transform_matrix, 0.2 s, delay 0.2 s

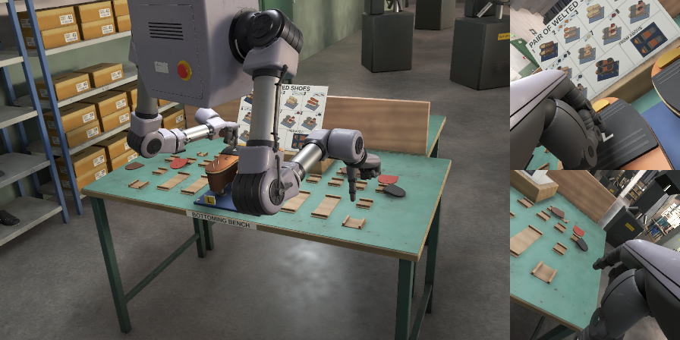R 307 -289 220, 16 0 -99, 97 18 15, 71, tips 16 -12 123, 26 105 125, 5 44 74, -11 40 66, -27 38 59. L 468 388 155, 25 7 -97, -93 -26 -26, 0, tips 21 -44 80, 20 -45 124, 5 -44 75, -11 -40 66, -27 -38 60. Base. Camera -795 -938 837, 66 64 -40, 67 -74 -7
right matrix: -0.179 0.972 0.155 0.307 0.983 0.181 -0.003 -0.289 -0.031 0.152 -0.988 0.220; gripper: 0.071; thumb: 0.016 -0.012 0.123; index: 0.026 0.105 0.125; middle: 0.005 0.044 0.074; ring: -0.011 0.040 0.066; little: -0.027 0.038 0.059
left matrix: 0.271 -0.930 0.250 0.468 -0.963 -0.262 0.068 0.388 0.002 -0.259 -0.966 0.155; gripper: 0.000; thumb: 0.021 -0.044 0.080; index: 0.020 -0.045 0.124; middle: 0.005 -0.044 0.075; ring: -0.011 -0.040 0.066; little: -0.027 -0.038 0.060
base: 0.000 0.000 0.000

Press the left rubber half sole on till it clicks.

right matrix: -0.179 0.972 0.155 0.307 0.983 0.181 -0.003 -0.288 -0.031 0.152 -0.988 0.220; little: -0.027 0.037 0.059
left matrix: 0.271 -0.930 0.250 0.469 -0.963 -0.262 0.068 0.388 0.002 -0.259 -0.966 0.143; thumb: 0.022 -0.044 0.080; index: 0.021 -0.047 0.124; middle: 0.005 -0.044 0.074
